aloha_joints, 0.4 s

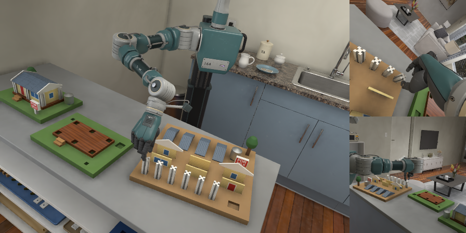R joints 87 50 -95 86 55 -65 66, 669 -268 971, 0 0 -100, 94 -34 0, 19, tips 15 23 124, 15 71 126, 7 43 74, -10 40 66, -21 39 60. Torso joints 718. Base. Camera 1323 -265 1538, -85 9 -53, 1 99 15
[1.527, 0.872, -1.653, 1.500, 0.959, -1.132, 1.147, 0.20, 0.015, 0.023, 0.124, 0.015, 0.071, 0.126, 0.007, 0.043, 0.074, -0.010, 0.040, 0.066, -0.021, 0.039, 0.060, 0.718, 0.000, 0.000, 0.000]

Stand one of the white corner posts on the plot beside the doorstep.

[1.516, 0.871, -1.655, 1.498, 0.949, -1.123, 1.153, 0.19, 0.015, 0.023, 0.124, 0.015, 0.070, 0.125, 0.006, 0.043, 0.074, -0.010, 0.040, 0.066, -0.021, 0.038, 0.060, 0.718, 0.000, 0.000, 0.000]
